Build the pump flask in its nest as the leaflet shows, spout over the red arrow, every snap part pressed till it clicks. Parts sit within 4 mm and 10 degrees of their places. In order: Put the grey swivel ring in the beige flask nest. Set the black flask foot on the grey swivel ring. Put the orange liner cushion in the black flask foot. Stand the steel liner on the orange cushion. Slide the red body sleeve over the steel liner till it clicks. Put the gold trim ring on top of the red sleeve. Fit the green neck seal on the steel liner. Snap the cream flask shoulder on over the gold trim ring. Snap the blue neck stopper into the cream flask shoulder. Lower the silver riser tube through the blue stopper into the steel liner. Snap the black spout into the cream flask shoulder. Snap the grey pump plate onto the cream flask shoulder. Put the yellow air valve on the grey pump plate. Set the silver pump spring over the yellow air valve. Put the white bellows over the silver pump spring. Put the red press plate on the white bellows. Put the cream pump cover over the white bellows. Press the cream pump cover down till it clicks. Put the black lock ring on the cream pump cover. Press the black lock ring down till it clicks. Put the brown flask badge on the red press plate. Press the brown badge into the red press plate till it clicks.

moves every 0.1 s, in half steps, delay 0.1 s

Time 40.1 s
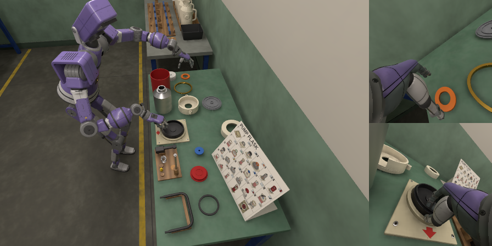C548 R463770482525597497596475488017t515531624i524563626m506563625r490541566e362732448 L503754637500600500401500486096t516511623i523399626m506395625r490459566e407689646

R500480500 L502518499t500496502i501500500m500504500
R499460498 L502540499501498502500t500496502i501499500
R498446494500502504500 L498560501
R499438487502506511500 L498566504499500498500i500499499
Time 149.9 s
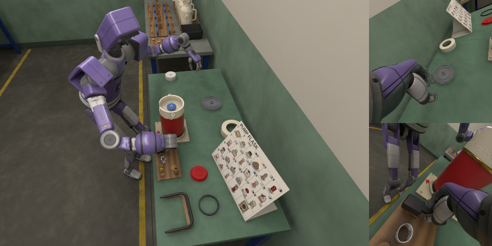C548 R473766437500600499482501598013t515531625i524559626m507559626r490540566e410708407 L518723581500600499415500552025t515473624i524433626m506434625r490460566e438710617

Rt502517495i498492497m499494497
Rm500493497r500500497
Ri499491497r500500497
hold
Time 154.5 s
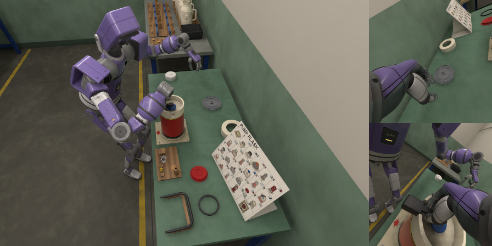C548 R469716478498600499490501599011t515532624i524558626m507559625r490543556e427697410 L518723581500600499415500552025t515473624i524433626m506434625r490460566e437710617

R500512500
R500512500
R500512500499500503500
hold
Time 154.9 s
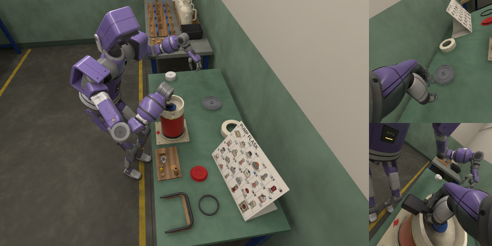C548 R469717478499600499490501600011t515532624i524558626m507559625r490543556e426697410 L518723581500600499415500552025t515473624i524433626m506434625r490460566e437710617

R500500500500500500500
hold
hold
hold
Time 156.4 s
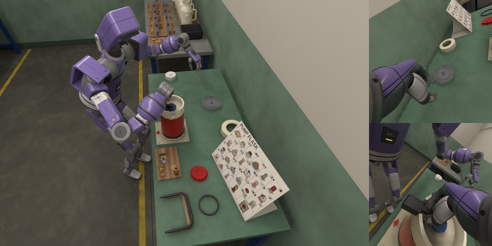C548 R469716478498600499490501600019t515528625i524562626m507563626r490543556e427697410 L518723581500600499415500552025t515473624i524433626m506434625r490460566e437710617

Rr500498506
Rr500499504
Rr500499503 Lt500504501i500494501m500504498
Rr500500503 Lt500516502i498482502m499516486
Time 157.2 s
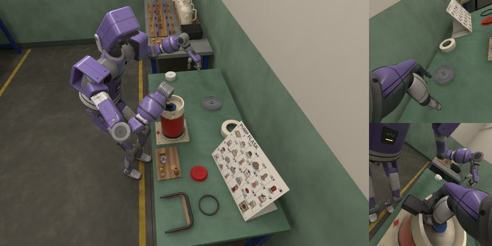C548 R469716478498600499490501599020t515529625i523564626m507564626r490541565e427697410 L518723581500600499415500552061t515505625i518401626m505456586r490460566e437710617

Lm501500492
hold
Lt500496501i500501500
R500486500 L509512492500502500500t500488502i500507502
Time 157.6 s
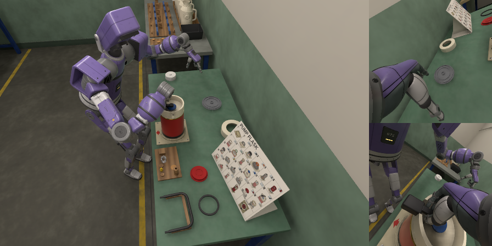C548 R469716478498600499490501599020t515529625i523564626m507564626r490540566e427697410 L518723581500600499415500552072t515512623i515395624m506456575r490460566e437710617

R500464500 L524528478500506500500t500485501i500512502
R502452499503502501500t500495500i500505500m500505500 L540546465500512500500t500487496i500515497
R501450497508504502500 L552562455500514500500t500490491i500511495
R500442496515510502500 L559572448499516498500t501488484i500509488
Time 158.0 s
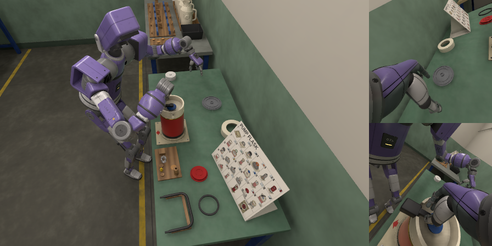C548 R469710478498600500491500600022t515528625i523565626m507565626r490540566e429694409 L523729577499600499417500556049t515496624i515409625m506457574r490460566e441710615

R499436491524514501500 L558572446501516497500t501490486i501510485e549520457
R497432488531518500500 L558574446501516497500t501489491i501510488
R496432483533520500500 L558572446499516498500t500496497
R494430480532520499500 L558574446499516498500t500496499
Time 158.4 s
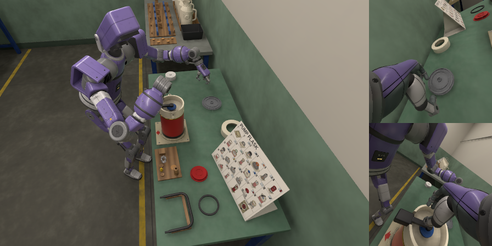C548 R469696477499599517501483599030t515524625i524569626m507569626r490540566e426692406 L536745565499600500425499566028t517483607i516423609m506457574r490460566e452713607

R493428474531520497500 L558576446501518497500t499500500i500501500
R490430461528522496500 L553576450501516497500t500501500
R487434449527524495500 L550574452499516498500i500501500
R482446431527526495500 L537570465499512498500t501497499i501504499m500500499r500500499
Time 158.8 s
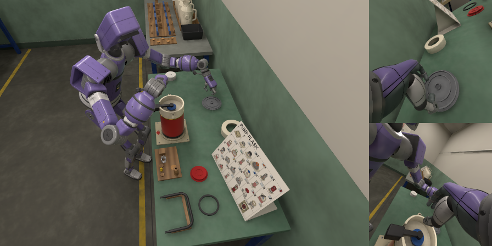C548 R468680472505592539515461591030t515524625i524569626m507569626r490540566e417692401 L548761555499600500434499575024t516480607i516425607m506457574r490460566e464716593

R480470413525526494500e402506470 L519558481501506497500t500498500i500502500m499500500r499500500
R478500402522528493500e382512475 L505538492t500497499i500503499m500500499r500500499
R477528401519530493500 L501514497t500502500i500499501m500500501r500500501
R480548406513530494500 Lt500501500
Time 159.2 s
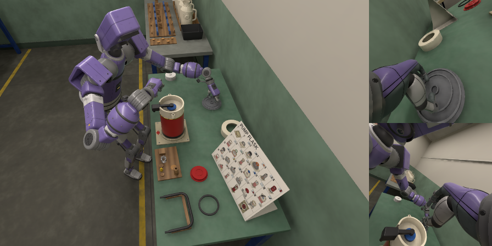C548 R465672454519583553530444577030t515524625i524569626m507569626r490540566e397693395 L553774549500600500438500579021t517479606i517428607m506457574r490460566e469717583

R485562413508530495500 L501500502500500500500t500500501
R488572418503530498500 Lt500499500
R488580422500530500500 L500500500
R489584427497530502500
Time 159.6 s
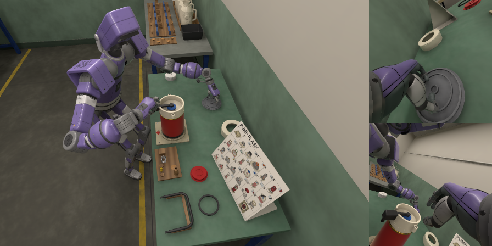C548 R462684435534577553544437564030t515524625i524569626m507569626r490540566e374698396 L553774550500600500438500579022t517479607i517427608m506457575r490460566e469717583

R491586430493530504500
R493584433491532508500
R494584438489532512500
R494584442486530516500
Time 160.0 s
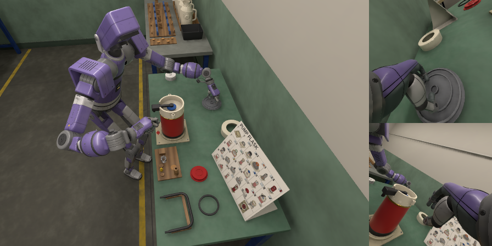C548 R461703419544580541559440554030t515524625i524569626m507569626r490540566e362705403 L553774550500600500438500579022t517478606i517427608m506457575r490460566e469717583

R496582446486528519500
R498578449487528520500e478486502
R499574453486528523500
R498572456487526525500
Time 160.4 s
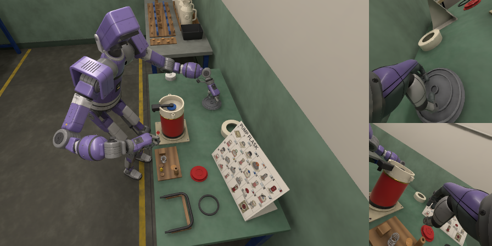C548 R460720406540588524577453544030t515524625i524569626m507569626r490540566e356705405 L553774550500600500438500579022t517478606i517427608m506457575r490460566e469717583

R499566461487524525500
R501564461488524526500
R504562465489524528500
R503560467492522529500
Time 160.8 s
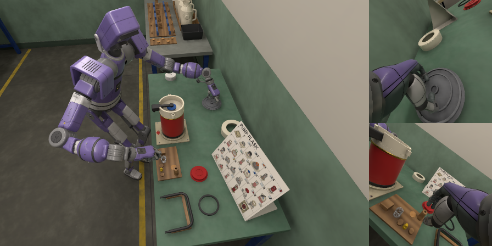C548 R459736396525596509591474531030t515524625i524569626m507569626r490540566e356700403 L553774550500600500438500579022t517478606i517427608m506457575r490460566e469717583

R504558469492522529500
R503548472493518526500
R502536480496514519500
R501522490497508514500
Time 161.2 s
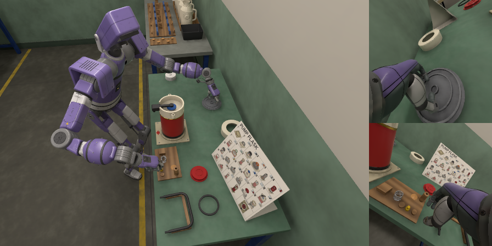C548 R459749389505600501598495517030t515524625i524569626m507569626r490540566e362697399 L553774550500600500438500579022t517478606i517427608m506457575r490460566e469717583

hold
hold
R500500500
hold
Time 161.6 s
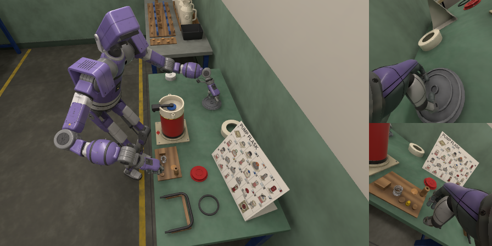C548 R459751388499600500599501514030t515524625i524569626m507569626r490540566e364698398 L553774550500600500438500579022t517478606i517427608m506457575r490460566e469717583

L500504500
L500508500
L497510499
L497510499
L497512499
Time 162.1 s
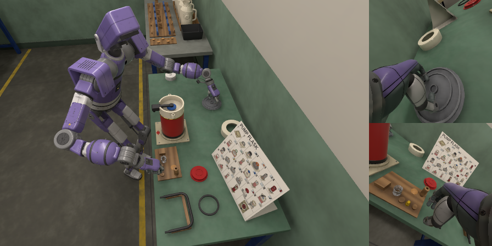C548 R459751388499600500599501514030t515524625i524569626m507569626r490540566e364698398 L553775550500600500438500579022t517478606i517427608m506457575r490460566e469717583

L500512500
L500512500
L500510500
L500510500
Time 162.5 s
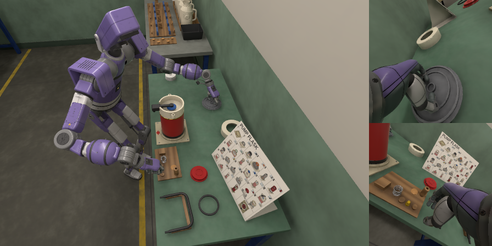C548 R459751388499600500599501514030t515524625i524569626m507569626r490540566e364698398 L553778550500600500438500579022t517478606i517427608m506457575r490460566e469718582

L500510500
L500508500
L500500500
hold
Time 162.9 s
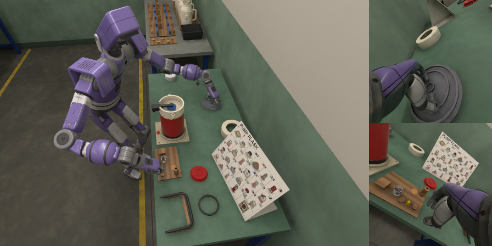C548 R459751388499600500599501514030t515524625i524569626m507569626r490540566e364698398 L553779549500600500438500579022t517479606i517428607m506457575r490460566e469718581

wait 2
Li499500500
hold
Lt500498500i500502500
Lt501495500i501505500
hold
L500502500i500505500
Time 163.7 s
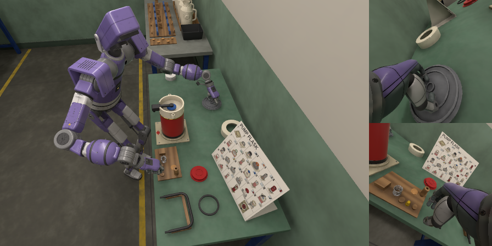C548 R459751388499600500599501514030t515524625i524569626m507569626r490540566e364698398 L553779549500600500438500579019t517477606i517430608m506457575r490460566e469718581

Lt500498500i500505500
Lt500498500i501505500
Lt500498500i501505500
L498502501t500501500i500501500
L498504501t500498499i500502499m500500498r500500498
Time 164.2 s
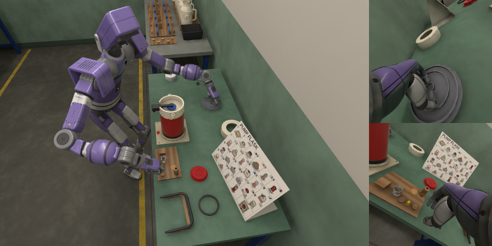C548 R459751388499600500599501514030t515524625i524569626m507569626r490540566e364698398 L553779549500600500438500579012t517473607i518436608m506457575r490460566e469718581

Lt500495498i500504498m500500497r500500497
L500502500t501494498i501506498m500500497r500500497
Lt500494498i501507498m500500497r500500497
Lm500500497r500500497
Lm500500497r500500497
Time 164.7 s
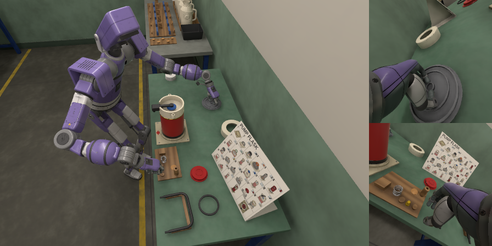C548 R459751388499600500599501514030t515524625i524569626m507569626r490540566e364698398 L553779550500600500438500579011t517472606i518436607m506457571r490460563e469718581

Lm500500497r500500497
hold
Lt501494497m500500497r500499497
L500500500
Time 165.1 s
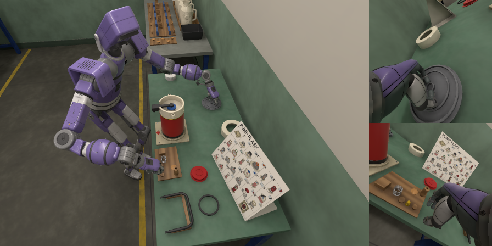C548 R459751388499600500599501514030t515524625i524569626m507569626r490540566e364698398 L553779550500600500438500579011t517472607i518436608m506456567r490460559e469718581

L499484498500502500500m500500497r500499498
L494460494500504500500
L483430485500508500500i502508496m500499498r500499499
L470412474500512500500
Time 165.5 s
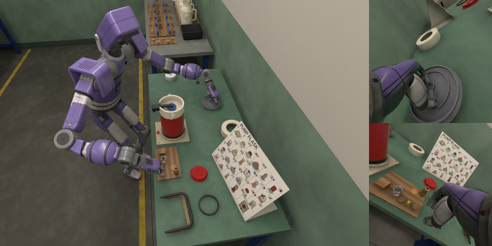C548 R459751388499600500599501514030t515524625i524569626m507569626r490540566e364698398 L552773549500600500440500580010t518471606i518436608m506456564r490458557e468717585

L462406467500514500500
L458408463500514500500
L454408458498514501500
L452412457499514503500
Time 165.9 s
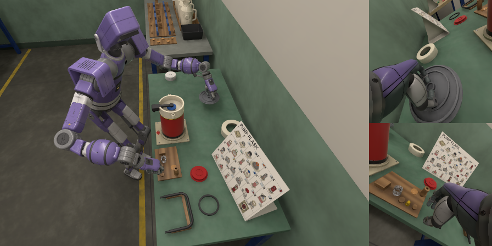C548 R459751388499600500599501514030t515524625i524569626m507569626r490540566e364698398 L545755542501600500448500585011t518471606i518436608m506455563r490458556e466716590

L449412454499514503500
L447416451498514501500
L443418448498514501500
L442420447501514502500
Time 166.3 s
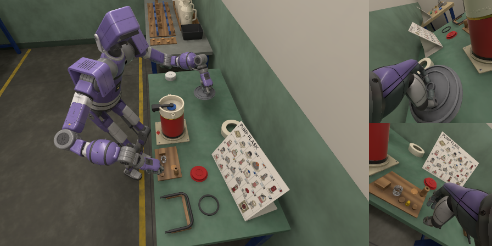C548 R459751388499600500599501514030t515524625i524569626m507569626r490540566e364698398 L534737532501600500456500590011t518471607i518436608m506455563r490458556e467713592

L441424445501514502500
L437426443498514501500
L435430439498512501500
L434436437499512503500
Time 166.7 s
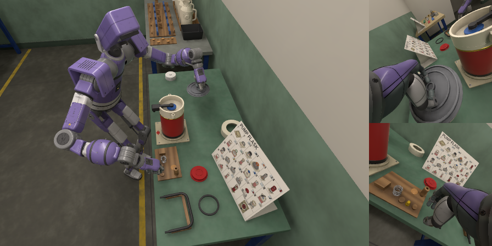C548 R459751388499600500599501514030t515524625i524569626m507569626r490540566e364698398 L521720520501600500466500594011t518471607i518436608m506455563r490458556e472710589

L433440436499512503500
L432446434498510501500
L430454431500510500500e533476455
L427462430500512500500e535466461
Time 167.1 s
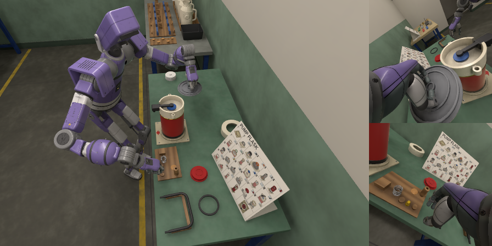C548 R459751388499600500599501514030t515524625i524569626m507569626r490540566e364698398 L505706504501600500474500597011t518471607i518436608m506455563r490458556e481706577

L425470427498510501500e531468456
L424484425499510503500
L425504427498510501500
L429522429498510501500
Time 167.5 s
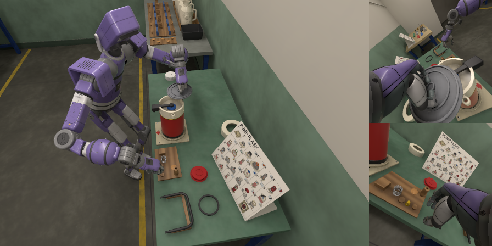C548 R459751388499600499599501514030t515524625i524569626m507569626r490540566e364698398 L491701490500600501481499598011t518471607i518436608m506455563r490458556e486702569

L451538453
L478544476498504501500
L493532493
hold
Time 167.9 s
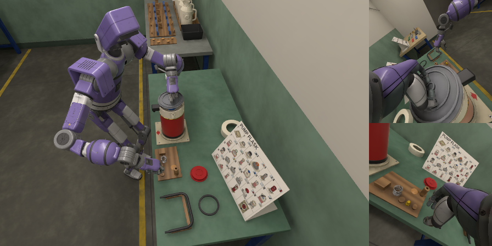C548 R459751388499600500599501514030t515524625i524569626m507569626r490540566e364698398 L480708479500600500486500599011t518471606i518436608m506455563r490458556e484707560

hold
hold
hold
L503502501
L504504502499500503500
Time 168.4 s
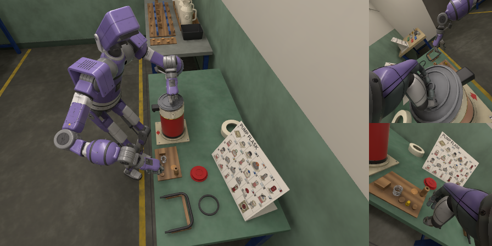C548 R459751388499600500599501514030t515524625i524569626m507569626r490540566e364698398 L480710479500600500486500599011t518471606i518436608m506455563r490458556e483708561

L506506501
L504508500499500503500
L503510501499500503500
L501508502
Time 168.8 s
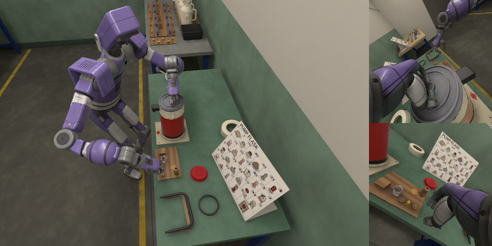C548 R459751388499600500599501514030t515524625i524569626m507569626r490540566e364698398 L481711479498600500486500599011t518471606i518436608m506455563r490458556e483708562

L500508500
L500508500
L500510500
L500510500
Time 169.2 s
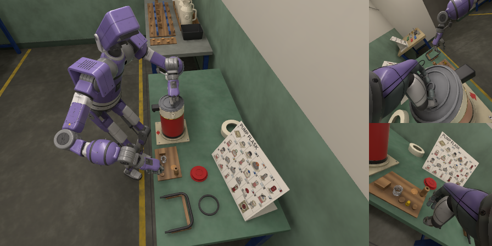C548 R459751388499600500599501514030t515524625i524569626m507569626r490540566e364698398 L481713479497600499486500599011t518471606i518436608m506455563r490458556e482709563

L500508500
L500508500t499495498r500499500
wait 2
Lt499497499i500505498
L500504500t500499500i500501500
L500502500t500501500i500499500
L502500499t500502500i500498500r500501500
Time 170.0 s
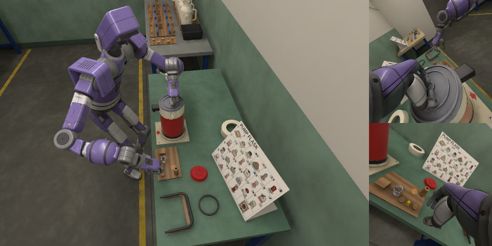C548 R459751388499600500599501514030t515524625i524569626m507569626r490540566e364698398 L481714479498600499486500599011t518471606i518435608m506455563r490457556e481710563

L502498499t500503501i500498500
L500498500t500503501i500497500
Lt499505500i499495500m500501504r500501503
Lt499503499i499496500m500501506r500501505
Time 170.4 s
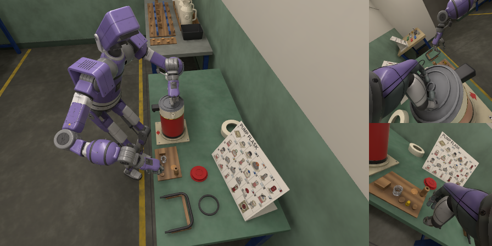C548 R459751388499600500599501514030t515524625i524569626m507569626r490540566e364698398 L481713479497600499486500599016t518475607i518432608m506456563r490458556e482710563

Lm500500506r500502506
Lt499500500m500500506r500501506
R501502502 L500496500m500500505r500501505
R507506515 L501480502t499500500m500500504r500500503
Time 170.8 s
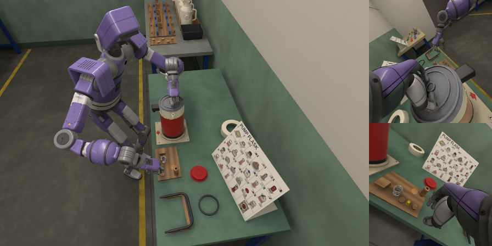C548 R459751388499600500599501514030t515524625i524569626m507569626r490540566e364698398 L481713479497600499486500599020t517477606i517429608m506456571r490460564e482710563

R512512530 L505462508
R518520548 L523460535498498501500
R523528559501500497500 L538472564496496500500
R524538560 L547488586
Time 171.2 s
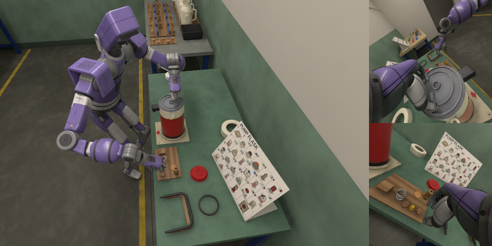C548 R462755395499600500599501514030t515524625i524569626m507569626r490540566e366701400 L484706484497600498485501599020t516477606i517429608m506456574r490460566e484706564

R518544548 L547502596497496499500
R509544525 L544512600497494499500
R503536508 L542518599497494499500
R501520502 L537522600499494498500e445496596
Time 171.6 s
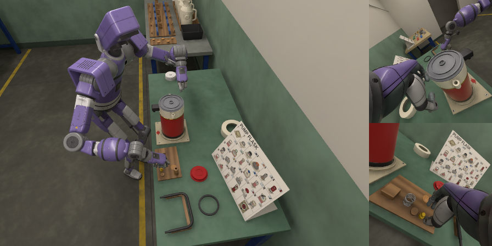C548 R465764404500600500599500514030t515524625i524569626m507569626r490540566e368708404 L494707506498600495482505598020t516477606i517429608m506456574r490460566e478705585

L533524600499492498500e439492591
L528526603499490498500e431486589
L524526605499490498500e427482582
L520530606500490500500e421486569
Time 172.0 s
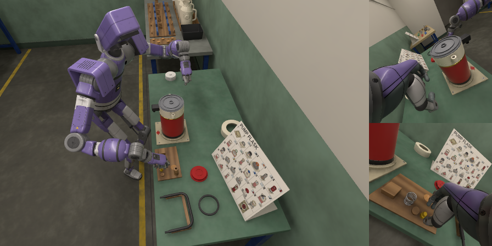C548 R465766404500600500599500514030t515524625i524569626m507569626r490540566e368710405 L501712528500600493476507597020t516477606i517429608m506456574r490460566e464703606

L515530602500490500500e424500548
L513532606502488499500e422514533
L505534606502486499500e425526519
L501536606503486501500e425530509
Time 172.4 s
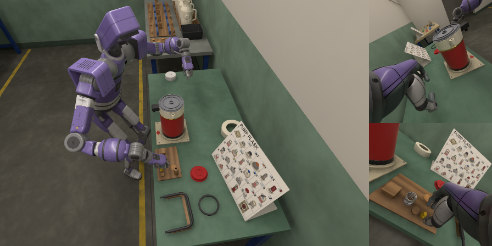C548 R465766404500600500599500514030t515524625i524569626m507569626r490540566e368710405 L504719551502600492468508594020t516477606i517429608m506456574r490460566e447703617

L497536604503486501500
L493536604503484501500
L486538601501484502500
L480538603503484501500
